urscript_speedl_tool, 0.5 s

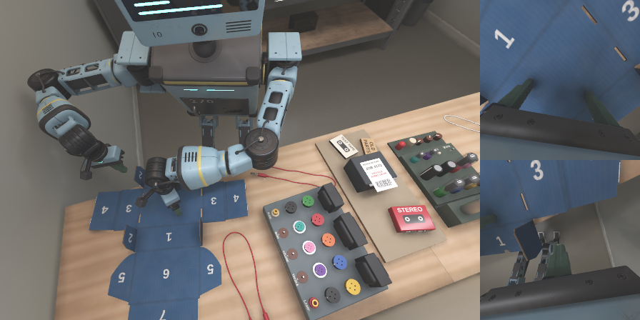R -467 736 398, 17 99 4, -98 17 -8, 0. L -275 779 285, -9 99 -6, -56 0 83, 100. Base. Camera 795, -3 86 50, 100 3 0

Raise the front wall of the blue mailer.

speedl(in_tool([-0.053, -0.101, 0.036, -0.01, -0.07, 0.03]), a=5) # right
rq_move(254) # right
speedl(in_tool([0.000, 0.000, 0.000, 0.00, 0.00, 0.00]), a=5) # left
rq_move(24) # left
set_base([0.000, 0.000, 0.000])
